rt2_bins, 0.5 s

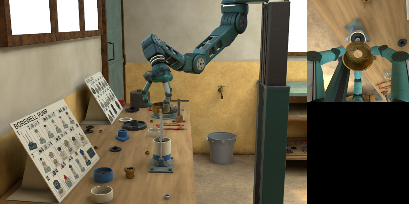R 417 452 259, -1 0 -100, 50 -86 0, 66, tips 0 -40 150, 35 20 150, -37 21 150. Base. Camera 330 1911 565, 8 -98 -20, -100 -8 -2

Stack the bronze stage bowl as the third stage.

0 128 128 53 128 128 128 167 128 128 128 128 128 128 128 128 128 128 128 128
